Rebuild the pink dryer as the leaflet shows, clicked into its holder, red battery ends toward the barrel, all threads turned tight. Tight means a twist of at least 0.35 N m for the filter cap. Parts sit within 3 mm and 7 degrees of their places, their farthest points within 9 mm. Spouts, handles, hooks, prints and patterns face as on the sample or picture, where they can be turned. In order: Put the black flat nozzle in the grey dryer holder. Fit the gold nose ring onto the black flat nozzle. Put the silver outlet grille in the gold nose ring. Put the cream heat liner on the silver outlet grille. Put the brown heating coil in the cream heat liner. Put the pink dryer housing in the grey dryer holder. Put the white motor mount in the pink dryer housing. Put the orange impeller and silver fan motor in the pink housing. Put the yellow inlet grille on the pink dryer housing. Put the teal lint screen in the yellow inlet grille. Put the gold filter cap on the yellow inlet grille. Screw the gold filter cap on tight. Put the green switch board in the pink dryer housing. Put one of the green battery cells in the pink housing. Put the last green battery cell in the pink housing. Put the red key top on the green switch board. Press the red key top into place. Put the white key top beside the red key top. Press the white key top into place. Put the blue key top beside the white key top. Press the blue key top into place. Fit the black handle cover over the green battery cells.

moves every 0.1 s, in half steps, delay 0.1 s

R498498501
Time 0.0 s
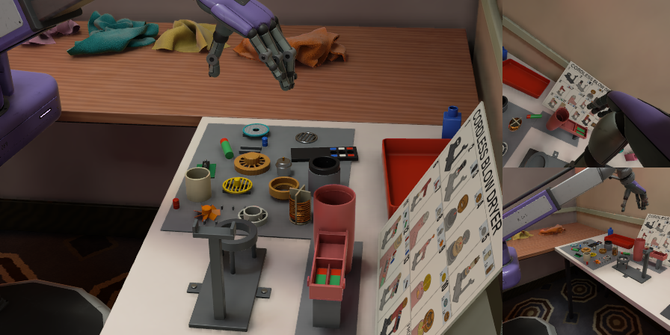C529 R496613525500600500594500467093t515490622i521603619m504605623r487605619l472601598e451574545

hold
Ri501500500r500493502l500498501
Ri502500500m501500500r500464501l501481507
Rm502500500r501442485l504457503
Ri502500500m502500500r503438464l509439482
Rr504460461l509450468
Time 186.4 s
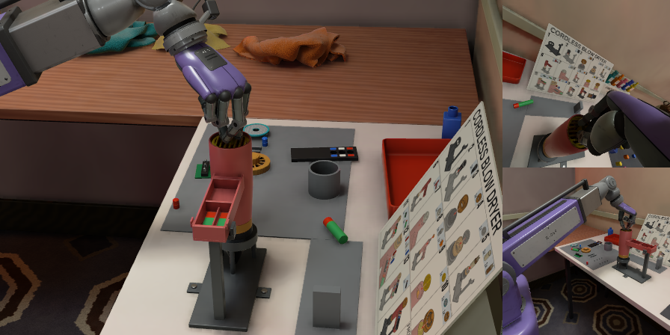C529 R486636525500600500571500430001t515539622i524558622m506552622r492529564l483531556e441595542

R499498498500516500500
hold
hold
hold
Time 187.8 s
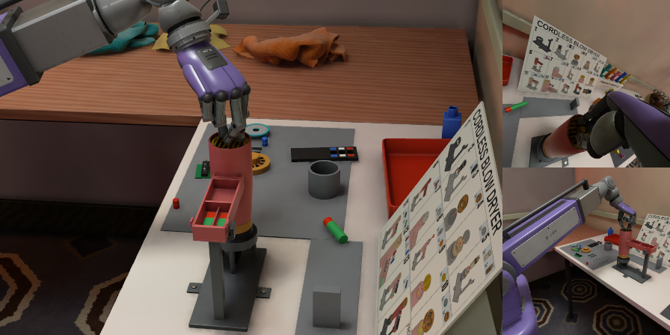C529 R486636525500600500564500423017t515532622i524566623m506562623r492529567l482531558e442595544

Rm501501500r499502508l500501507
Rr499501503l500500504
Rr499501503l500501502
Rr500501503l500501502
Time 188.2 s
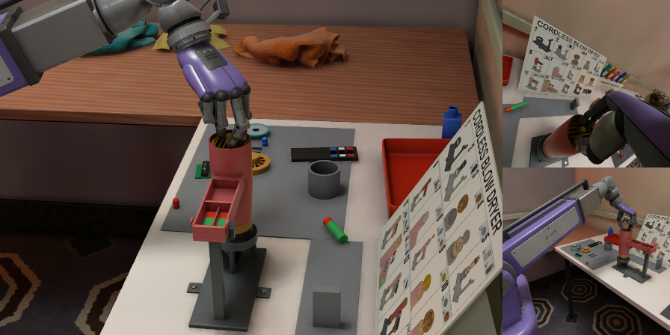C529 R486636525500600500564500423022t515529621i523566623m507566623r491531575l482532567e442595544

Rl500501502
Rl500501502
Rr500500501l500500503
hold
Rl500500501
Rl500500501
hold
R499496498t500498501i500502500m500502501
R499480498t500494501i500506500m500506501
R499464506500496500500t500491500i500509500m500509500
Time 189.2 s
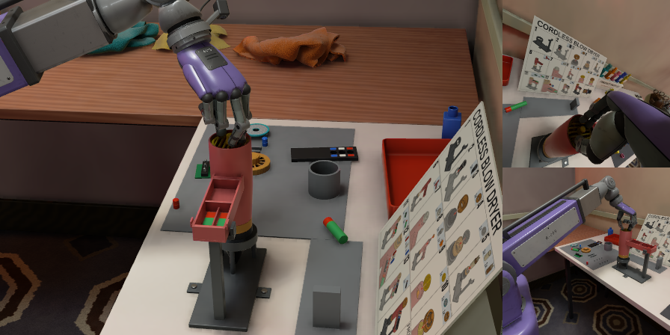C529 R486636525500600500564500423022t515529622i523566623m507566623r492531578l482532570e442595544

R501462531500484500500t500489500i500511500m500511500
R503474560500470500500t500488500i500511500m500511500
R505494588500456500500t500488500i500511500m500511500
R506516604502448499500t500488500i500511500m500511500
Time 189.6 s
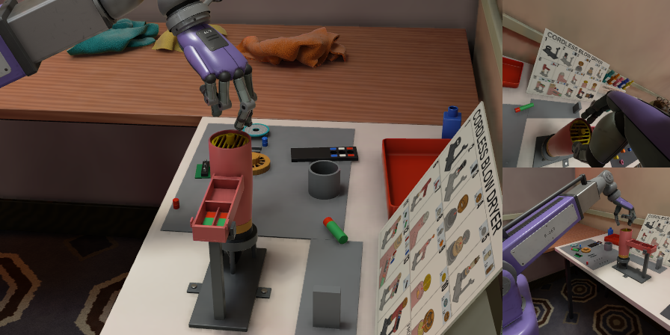C529 R487630531500600500572500430045t515518622i523578623m507578623r492531578l482532570e441590547

R506532611502446499500
R507540613502444499500
R507544610502446499500
R506548608502446499500
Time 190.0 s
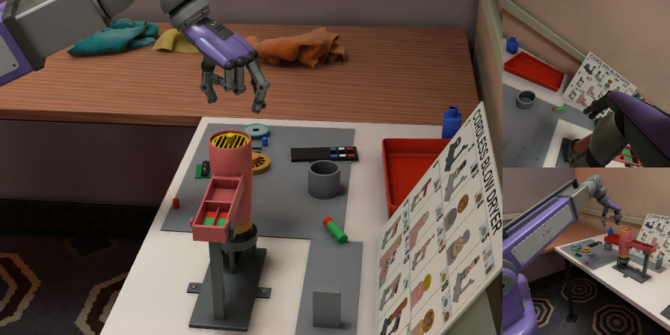C529 R489637556500600499593500464067t515506622i523589623m507588623r492531578l482532570e438596560

R507550610502446499500
R507552610503446501500
R508552607503446501500
R508554607503446501500
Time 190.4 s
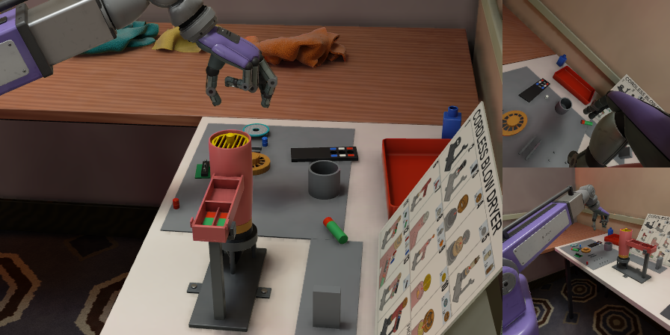C529 R490645575500600499600500496068t515506622i523589623m507589623r492531578l482532570e439602567

R507556605502448499500
R507554605502448499500
R507556605502448499500
R507558605503446501500
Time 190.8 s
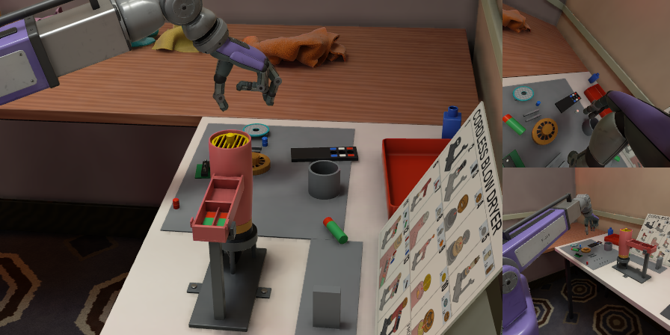C529 R492656596500600499595500531068t515506622i523589623m507589623r492531578l482532570e443611577

R507558605503448501500
R507558605503448501500
R508558603503450501500
R507556598503452501500
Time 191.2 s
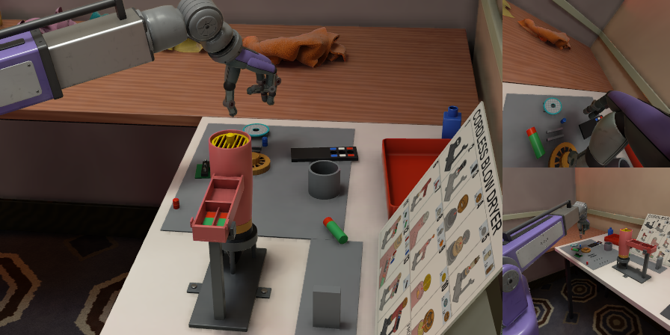C529 R494669620500600499575500566068t515506622i523589623m507589623r492531578l482532570e453623591

R507548587502458499500
R504540569502464499500
R502528551503474501500
R501520535501482502500
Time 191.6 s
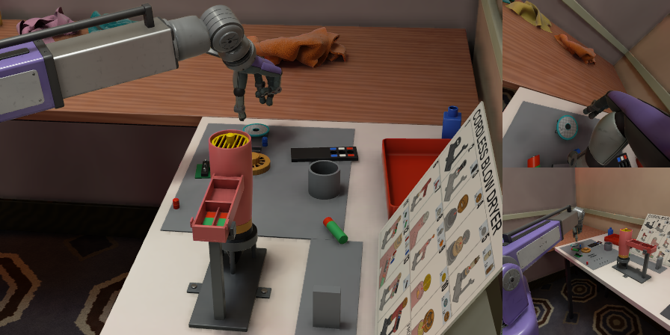C529 R495678635500600500556500583068t515506622i523589623m507589623r492531578l482532570e459629599

R500510519
R499502506502496499500
R499498498
hold
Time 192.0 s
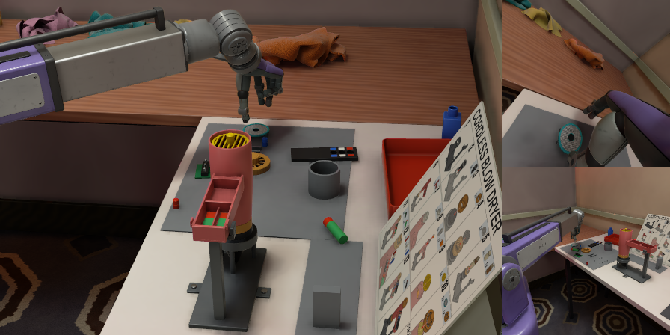C529 R496681640500600500549500587068t515506622i523589623m507589623r492531578l482532570e462631603

hold
hold
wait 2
R499514498
R498530497
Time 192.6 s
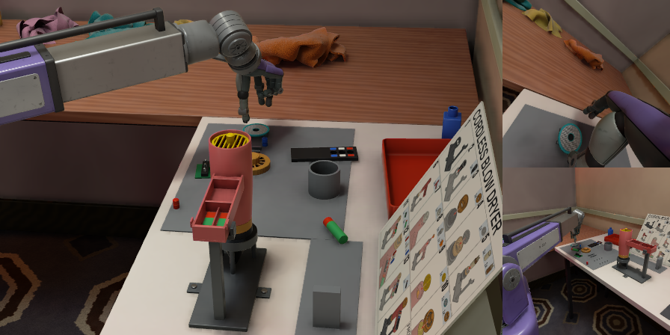C529 R496682640500600501549499587068t515506622i523589623m507589623r492531578l482532570e462632602

R498538497
R499536498
R499530498
R497526499
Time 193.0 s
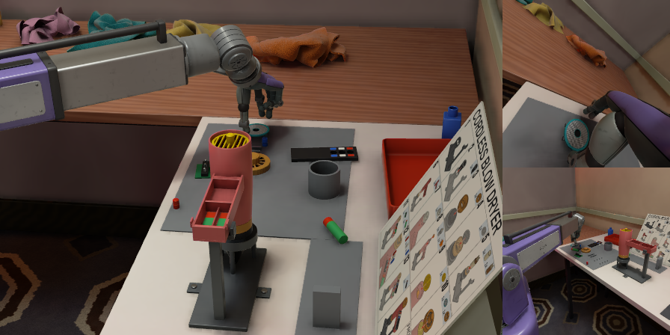C529 R496688640500600501549499587068t515506622i523589623m507589623r492531578l482532570e462637602

R499518498
R499512498
R499506498
hold
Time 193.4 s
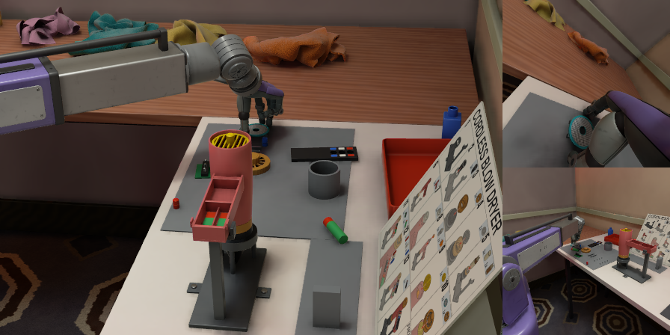C529 R496692640500600501549499587068t515506622i523589623m507589623r492531578l482532570e462641602

hold
Rt500504500i500499500m500497500
Rt500505500i500497500m500495500
Ri500496500
Ri500495500m500495500
Ri500495500m500495500
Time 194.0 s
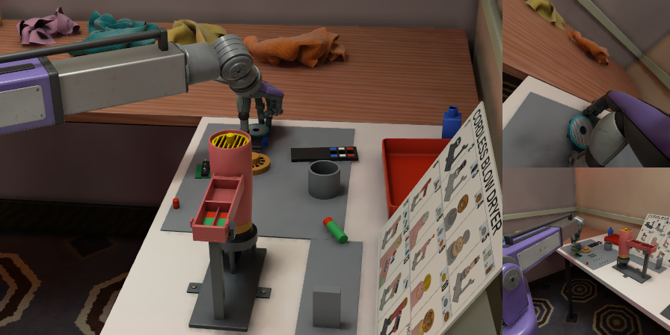C529 R495692639500600500549500587064t515507622i523586623m507585623r492531578l482532570e462641602

Rt500505500i500495500m500495500
Ri500495500m500494500
Rt500505500i500495500m500494500
Rt500506500i500495500m500494500
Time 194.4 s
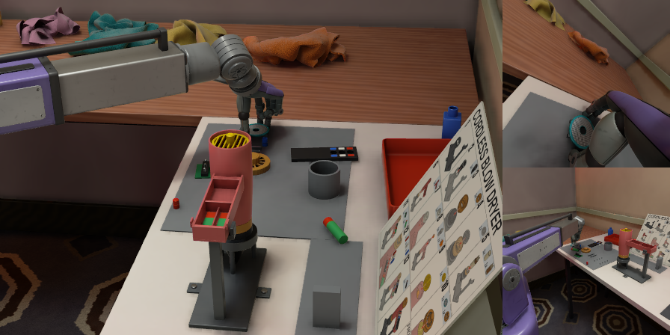C529 R495692639500600500549500587057t515509622i523580623m507580623r492531578l482532570e462641602

Rt500506500i500495500m500494500
Rt500502500i500495500m500498500
Rt501507499i500499500m499497499r500500499
Rt501512498i500497500m499494498r500499496l501499497
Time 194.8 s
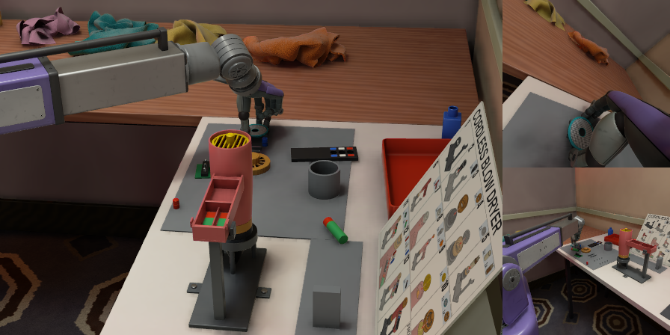C529 R495692639500600500549500587051t515510623i524576623m507576624r492531578l482532570e462641602

Rt501517497i499494499m499492497l502499496
Rr500499496
Rt501516497i499491499m500490498r500499496l502500496
Rr500499496l502500496
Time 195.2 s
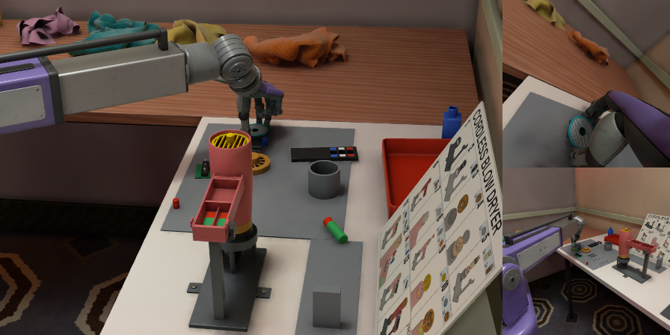C529 R495692639500600500549500587049t515512623i523577623m506576623r492530575l483531566e462641602

R499498498r500499496
R498484497t500516497r500499496l501499496
R498466489502502499500
R497450471500504500500i499490499m500496499r500499496l500499497
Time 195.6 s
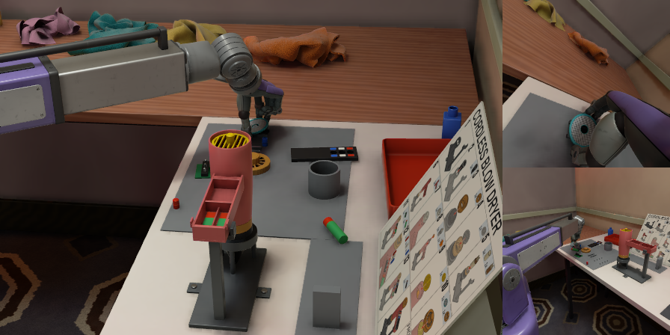C529 R495691639500600500549500587044t514515622i523576623m506570622r492529571l484531561e462641602

R494442451500506500500m500498500r500499496l500500498
R493436431500510500500
R493430416500512500500t502514498i499490499r500500496l500501498
R492432407500512500500
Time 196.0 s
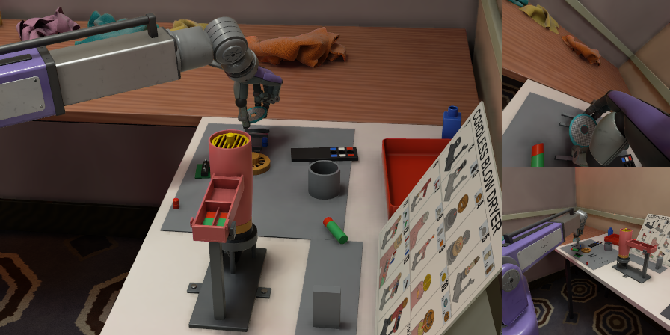C529 R495679629500600501554499584044t514515622i523576623m506571623r492528567l483530558e460632595

R492432405500512500500
R491434403500512500500m500498499r500500497
R491436403498512501500
R491438403498512501500
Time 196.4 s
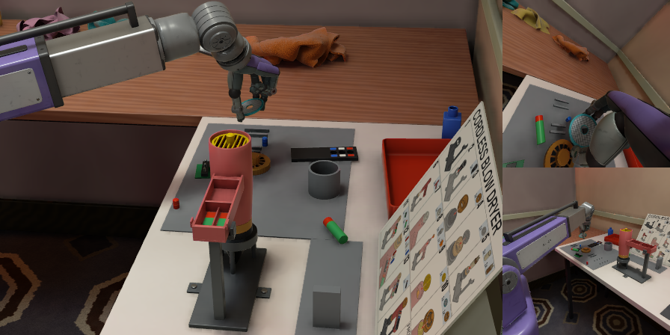C529 R493665607500600501561499579044t514514622i523576623m506570622r492528564l483531557e455618576

R492438400498512501500
R491440398500514500500
R491442398500514500500
R491444398498514501500
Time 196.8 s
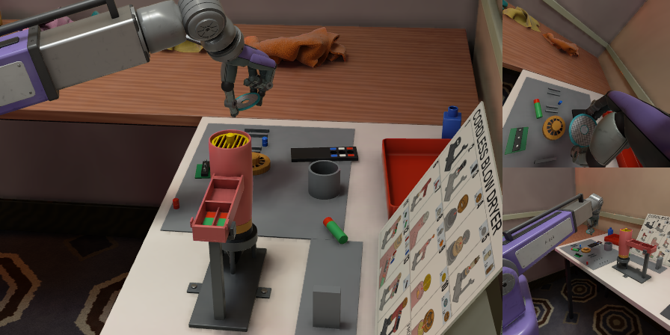C529 R492654590500600501567499574044t514514622i523576623m506570622r492528564l483531557e452611564

R492444397498514501500
R492444397498514501500
R491446396498514501500
R491450396498512501500
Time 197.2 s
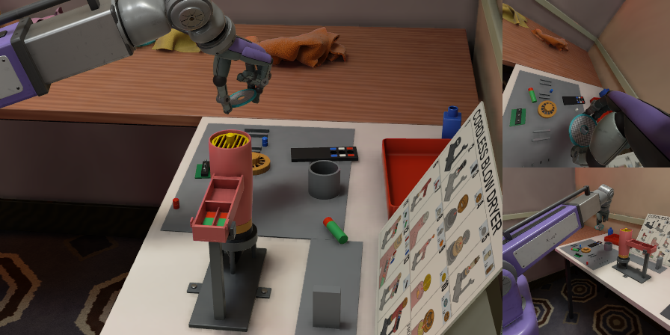C529 R490643570500600501574500567044t514514622i523576623m506570622r492528564l483531557e448602549

R490450394500512500500
R491452391500514500500
R489456392498514501500
R490464394498514501500
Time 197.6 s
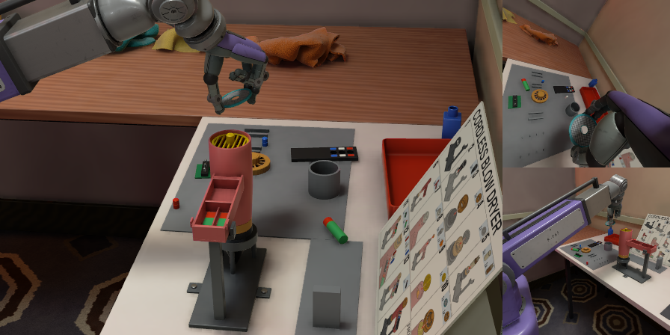C529 R489634549500600501580500560044t514514622i523576623m506570622r492528564l483531557e445594533

R491472398498514501500
R493486409500512500500t503514497m500499500
R493500428500510500500
R495514453
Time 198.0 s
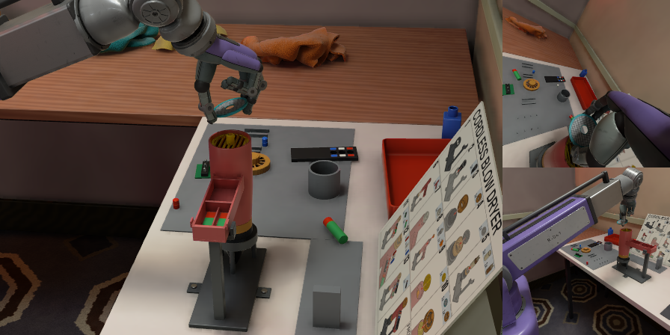C529 R487630529499600501585500552044t515515622i523576623m506571622r492528564l483531557e443589515

R496520476
R497514492
R498504497
hold
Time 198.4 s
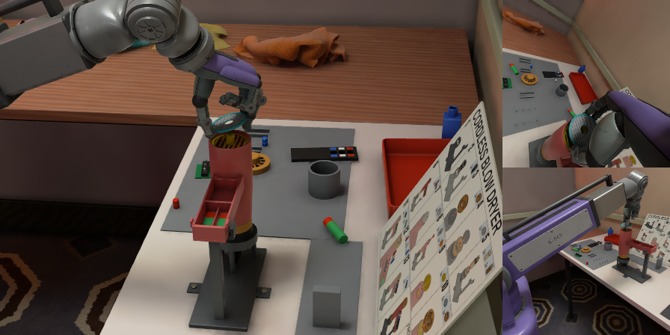C529 R487633526499600501586500551044t515515622i523576623m506571622r492528564l483531557e442592513

hold
hold
R497498499500502500500
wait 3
R499502498
R501506497502500496500
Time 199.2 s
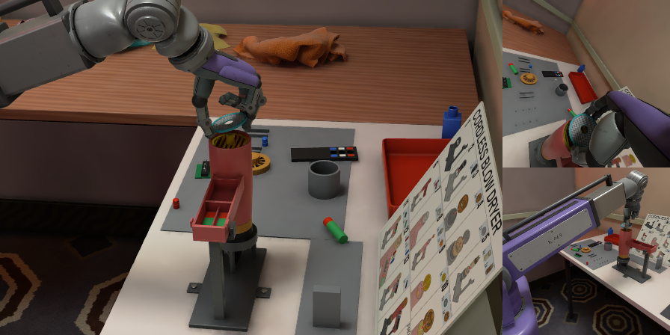C529 R487633525499600501586500551044t515515622i523576623m506571622r492528564l483531557e442592513

R501508497504500495500
R501508497506500494500
R499508498
R497508499
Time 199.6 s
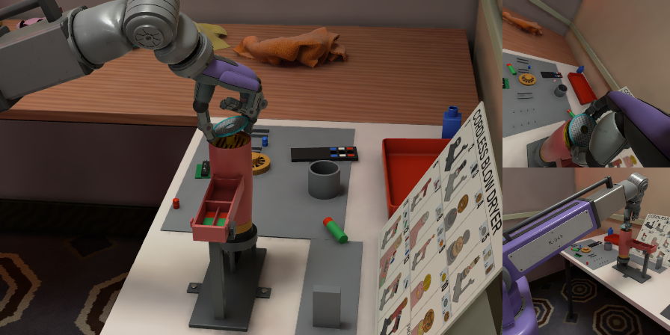C529 R487635525502600503586496551044t515515622i523576623m506571622r492528564l483531557e441595512

Rt501514497m501499500
hold
R499498498
hold
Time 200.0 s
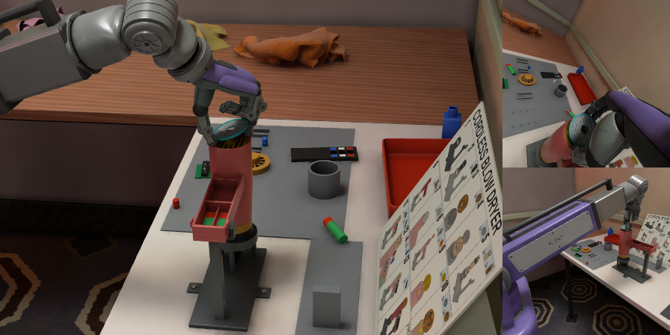C529 R487636525502600503586496551044t515515622i523576623m507571623r492528564l483531557e441595512

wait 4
Rt501508499i499494500m500499500
Rt500501500i500499500m500499500r500500499
Rt500499500i500500499m500501500r500499500
Ri500500499r499500500
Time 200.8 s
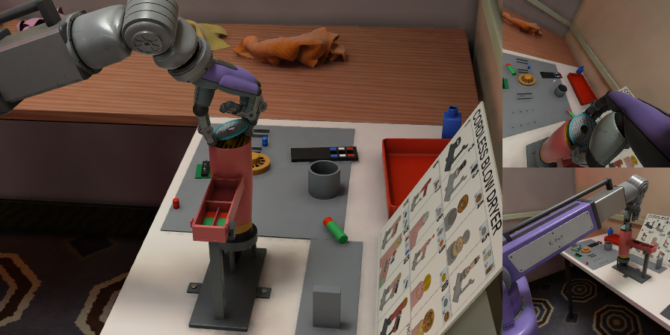C529 R487635525502600503586496551045t515514622i524577623m507571623r492528564l483531557e441595512

Rt500499500m500501500r500500499
Rt500499500i500501501m500502500r500501500
Rt500495500i500504501m500504500
Rt500492500i500508501m500511500r500500503l500500502
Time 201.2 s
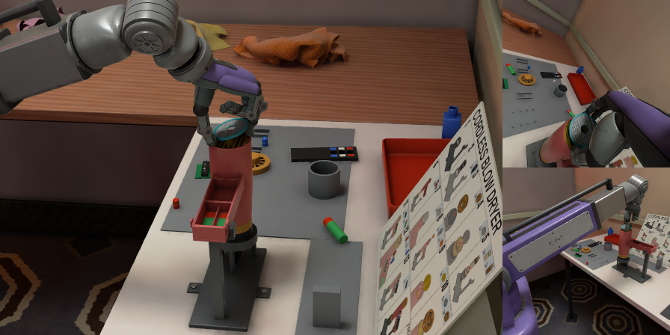C529 R487635525502600503586496551048t514513622i524578623m507573623r492528565l483531557e441595512

Rt501489499i500510500m500514500r499502506l500500509
Rt500494500m499512500r499502507l500500506
Rt500499500r499501505l499501509
R498498501t500503500i500501500r500501503
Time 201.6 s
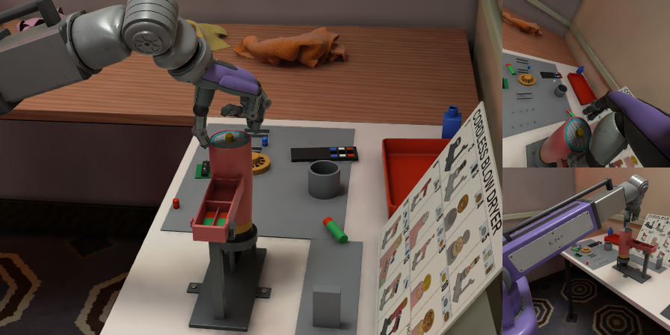C529 R487635525502600503586496551070t515503622i524589623m507587623r492530572l483531563e441595512

Rr500501503l500501506
Rr500501503
R499498498r499501503
Rl500501502
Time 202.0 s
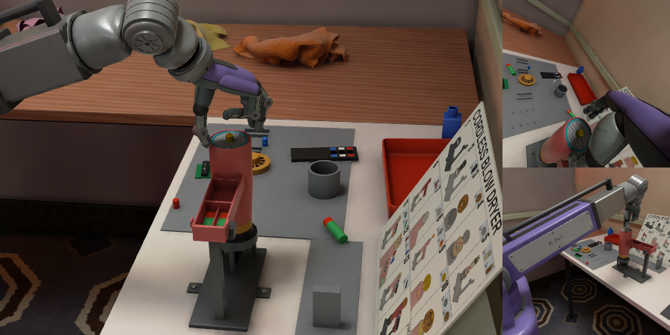C529 R487635525502600503586496551068t515506622i524589623m506589623r491531577l482532569e441595512

Rr500500501
R497494499t500497500i500503500m500503500
R497480499t500494500i500506499m500507500
R496470508t500493500i500506499m500507500
R492472532
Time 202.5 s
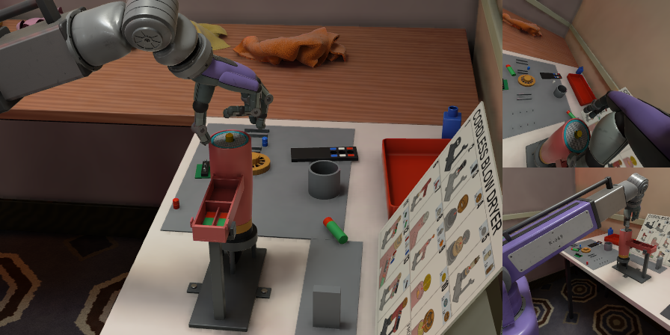C529 R487633525503600503586496551076t515502622i524593622m506593623r492531578l482532570e441594512

R485488558
R483514580498500501500
R484534592
R487550597
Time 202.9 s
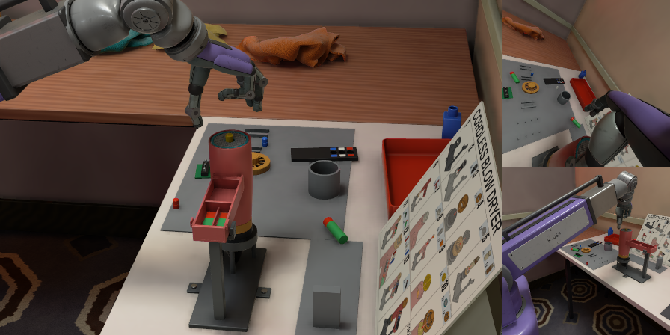C529 R485634540502600502586497551082t515499622i524595622m506596623r492531578l482532570e438594525

R490556595
R495560594500500500500
R499562594
R502564594500500500500
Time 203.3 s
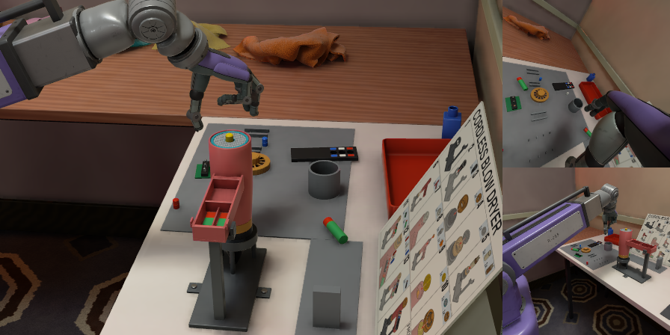C529 R484645557502600502586498551082t515499622i524595622m506596623r492531578l482532570e437602537

R505564592500500500500
R509566590
R512566588500500500500
R516566590
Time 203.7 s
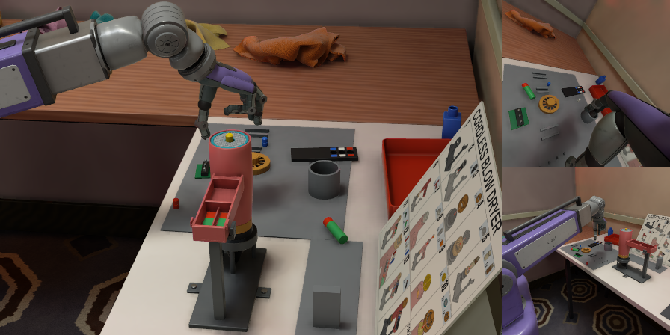C529 R485658576501600501586498550082t515499622i524595622m506596623r492531578l482532570e438612553

R518564589500500500500
R519564583
R520560578500498500500
R519550566
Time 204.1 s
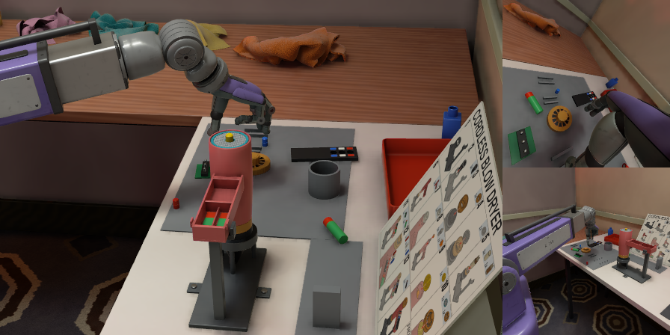C529 R490673595500600500586500551082t515499622i524595622m506596623r492531578l482532570e443626571

R517540556500500500500
R512530540
R506520524
R503510512
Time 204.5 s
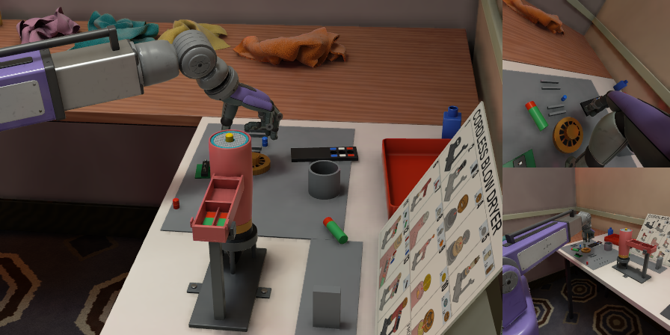C529 R493680604500600500586500551082t515499622i524595622m506596623r492531578l482532570e446630578

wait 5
R499496498
hold
R499496498
hold
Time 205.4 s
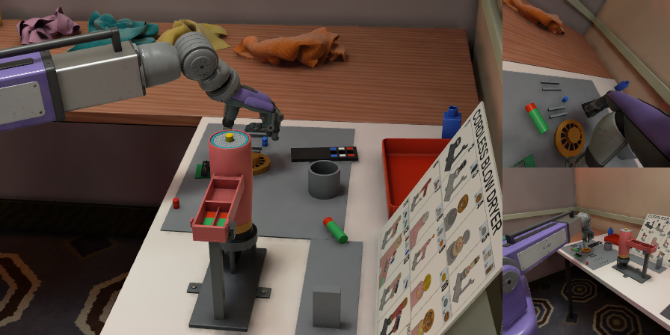C529 R493681605500600500586500551082t515499622i524595622m506596623r492531578l482532570e447632579

hold
R497500499
R497512499
R498526497
R498534497
R498534497
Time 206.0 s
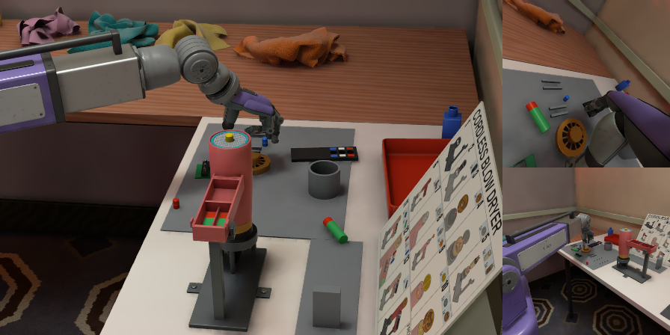C529 R493684605500600500586500551082t515499622i524595622m506596623r492531578l482532570e447635579

R497530499
R499526498
R499520498
R499512498
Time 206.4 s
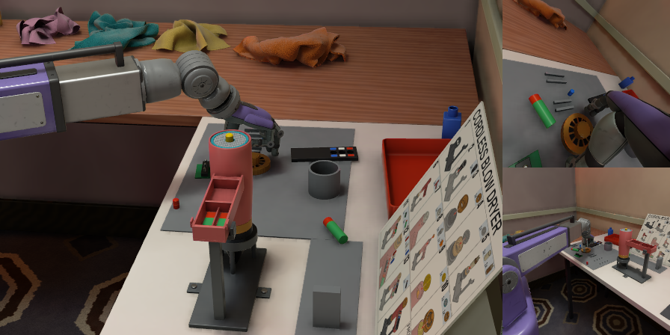C529 R493690604500600500586500551082t515499622i524595622m506596623r492531578l482532570e447640579

hold
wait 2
Rt500503500i500497501m500497500
Rt500505500i500495501m500496500
Rm500496500
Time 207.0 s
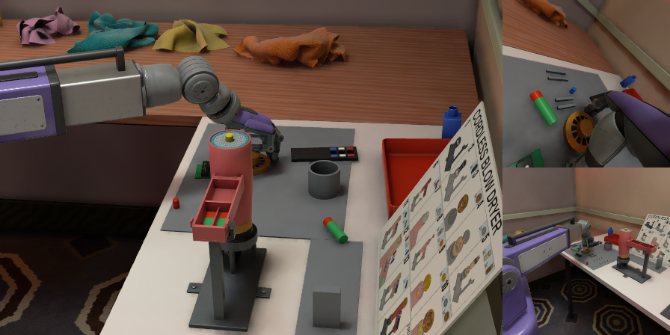C529 R493692604500600500586500551079t515500622i524594622m506595623r492531578l482532570e447641579

Rt500504500i500495501m500496500
Rt500504500i500495501m500496500
Ri500493500m500495500
R499500498t500503500i500496500m500495500
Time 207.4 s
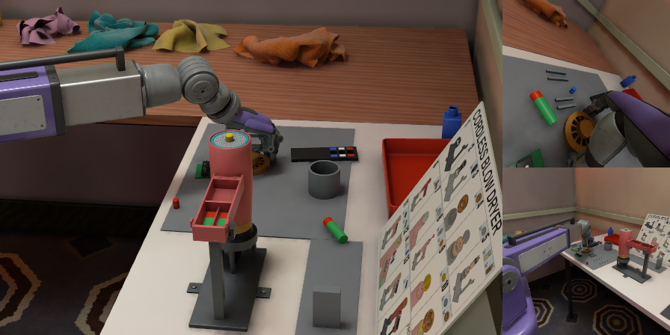C529 R493692604500600500586500551069t515505622i524588623m506590623r492531578l482532570e447641579

Rt500498500i500503500m500495500
Rm500495500
Rt500507500i499494500m500497499
Rt501527497i499483500m500489498r500499496l501499498
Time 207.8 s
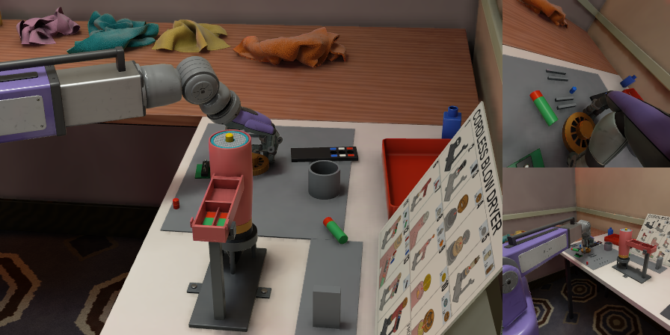C529 R493692604500600500586500551069t515504622i524589623m506586623r492531578l482532570e447641579

Rt503543491i498475499m500481496l502499496
Rt504546488i498475498m500477495r500499496
Rt504546486i498474497m500476494r500499496l502500496
Rr500499496l502499496
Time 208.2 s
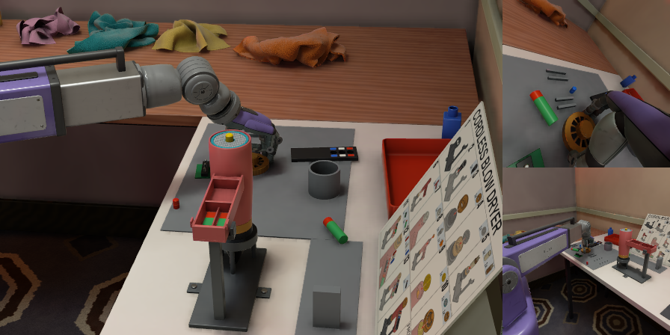C529 R493692604500600500586500551062t515508622i524585623m506584623r492530574l483531566e447641579

Rt504546486r500499496
Rm499476494r500499496l501499496
hold
R500490500r500499496l500500497
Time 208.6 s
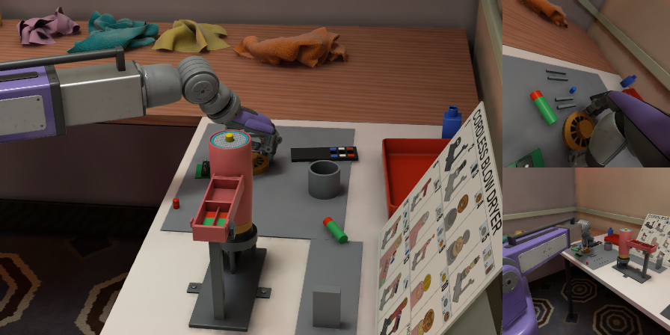C529 R493692604500600500586500551062t515508623i524585623m506585623r492529571l484530561e447641579

R499474498r500499496l500500498
R497454492
R497438481r500500496l500501498
R497426466500498500500
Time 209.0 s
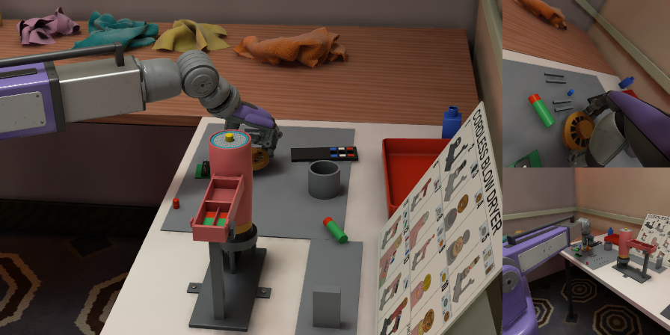C529 R493686604500600500586500551062t515508623i524585623m506585623r492528567l483530559e446635578

R495418448500496500500
R493416435500496500500r500500497
R492416426500496500500
R493418421500494500500
